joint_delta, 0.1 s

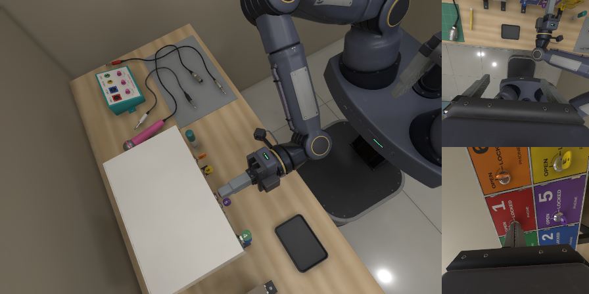R joints -4 64 31 104 16 -84 46, 622 6 1019, 100 1 0, 0 12 -99, 1. L joints -45 11 -12 73 -15 107 29, 366 129 1269, 0 0 -100, 0 -100 0, 110. Torso joints 521. Camera 637 148 1563, -10 -40 -91, -87 47 -11

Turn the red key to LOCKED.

R500500500500503499499525
